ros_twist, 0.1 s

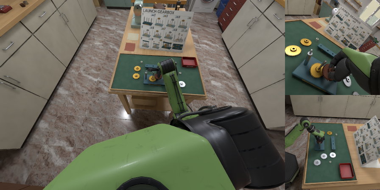R 502 -258 87, 0 0 -100, 92 -40 0, 11, tips 15 34 124, 24 60 125, 6 59 125, -10 41 57. Base. Camera 110 -18 639, 43 -13 -89, -29 -96 0

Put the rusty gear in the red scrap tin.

twist: {linear: {x: 0.001, y: 0.000, z: 0.101}, angular: {x: 0.00, y: -0.01, z: -0.10}}
gripper: {position: 0.000}
thumb: {thumb_x: 0.000, thumb_y: 0.000, thumb_z: 0.000}
index: {index_x: 0.000, index_y: 0.000, index_z: 0.000}
middle: {middle_x: 0.000, middle_y: 0.000, middle_z: 0.000}
ring: {ring_x: 0.000, ring_y: 0.000, ring_z: 0.000}
cmd_vel: {linear: {x: 0.000, y: 0.000}, angular: {z: 0.00}}
